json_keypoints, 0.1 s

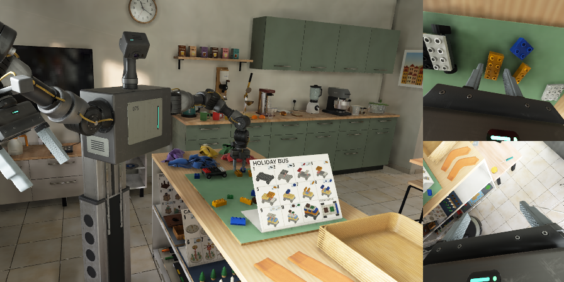R 456 -672 490, 49 27 -83, 40 -91 -6, 110. L 278 680 51, 0 0 -100, 74 67 0, 43. Base. Camera 975 -1013 702, -45 85 -26, 88 48 5
{"right": {"points": [397.3, -704.3, 589.8, 429.3, -612.8, 493.8, 481.9, -731.4, 486.2]}, "left": {"points": [278.0, 679.8, 171.3, 301.1, 701.5, 51.3, 254.1, 658.8, 51.4]}, "base": [0.0, 0.0, 0.000]}

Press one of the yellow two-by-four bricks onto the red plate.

{"right": {"points": [397.8, -704.3, 589.6, 429.8, -612.7, 493.6, 482.4, -731.3, 486.0]}, "left": {"points": [277.7, 679.6, 158.3, 300.8, 701.2, 38.3, 253.8, 658.5, 38.4]}, "base": [-0.1, 0.0, 0.000]}
